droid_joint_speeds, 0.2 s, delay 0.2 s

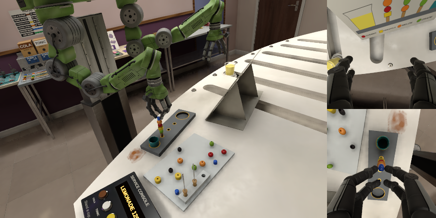R joints -20 -31 77 71 110 159 -57, 409 -79 137, 0 0 -100, -99 -12 0, 14, tips 19 -15 147, 18 15 147, -18 12 145, -18 -10 145. L joints 34 -6 93 31 75 -165 115, 447 442 241, 0 0 -100, -28 -96 0, 126, tips 18 74 147, 18 -74 147, -18 -74 147, -18 74 147. Torso joints 832. Base. Camera 881 -604 595, -55 65 -52, 80 58 -14

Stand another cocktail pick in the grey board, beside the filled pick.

[0.09, 0.14, 0.47, -0.60, -0.28, 0.06, -0.30, 0.79, 0.000, -0.019, 0.000, 0.000, 0.014, 0.000, 0.000, 0.024, 0.005, 0.000, -0.029, 0.005, 0.00, 0.01, -0.01, 0.00, 0.00, 0.00, 0.00, 0.00, 0.000, 0.000, 0.000, 0.000, 0.000, 0.000, 0.000, 0.000, 0.000, 0.000, 0.000, 0.000, 0.000, 0.000, 0.000, 0.00]
